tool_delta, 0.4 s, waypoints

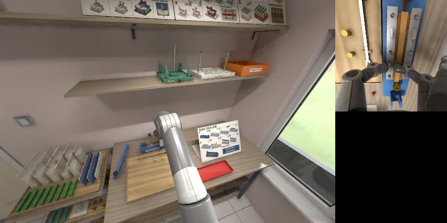R -73 810 739, -2 100 5, -28 -5 96, 11, tips 0 -18 158, 30 125 157, 0 15 160, -30 125 157. Base. Camera 886, 0 53 85, 100 0 0

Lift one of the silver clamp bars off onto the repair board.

R500500502501499500492t500505500i500499500m500496501r500499500 B500500500
